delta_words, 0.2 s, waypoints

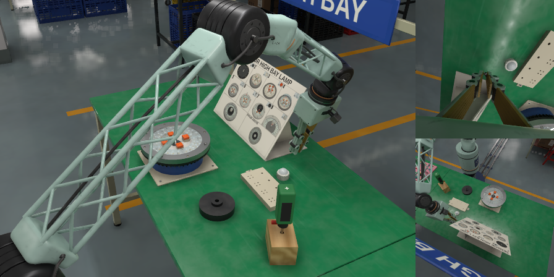R 309 834 1235, -17 95 24, -79 1 -61, 11. Camera 913, 0 54 84, 100 1 0

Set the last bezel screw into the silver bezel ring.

R left 30 up 30 near 10 tipnear 2 cw 7 close 11
